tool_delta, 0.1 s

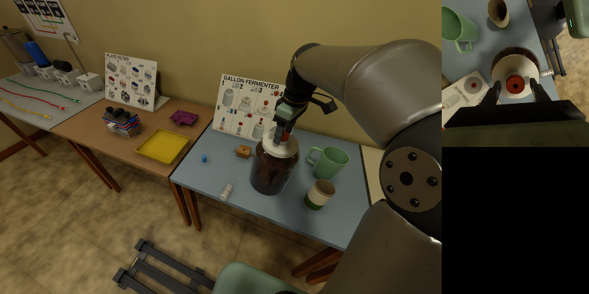R 202 373 416, 0 100 0, -70 0 -72, 62. Base. Camera 649, 0 72 69, 100 0 0

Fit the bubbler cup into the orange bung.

R501501489
